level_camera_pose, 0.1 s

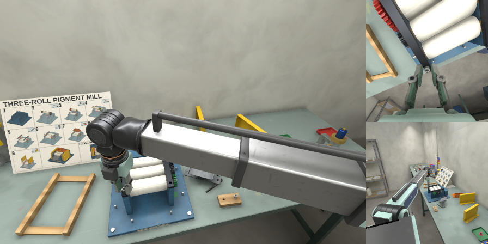R -174 505 360, 0 100 0, 98 0 -22, 21. Base. Camera 648, 1 58 81, 100 -1 0
R456626340500600500598500478021 B500500500

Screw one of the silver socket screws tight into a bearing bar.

R457626340500600499591501541021
